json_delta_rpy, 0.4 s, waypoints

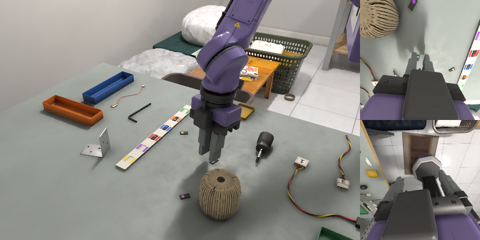R 419 61 223, 0 0 -100, 0 -100 0, 94. L 393 608 35, 4 8 -100, 91 -41 0, 20. Camera 250 1107 468, 33 -76 -56, -92 -39 -1

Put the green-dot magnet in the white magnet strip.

{"right": {"position": {"x": 0.3, "y": -0.3, "z": -0.2}}, "left": {"position": {"x": -3.7, "y": 2.9, "z": -20.1}, "rotation": {"roll": 0.1, "pitch": 0.3, "yaw": -0.6}}}
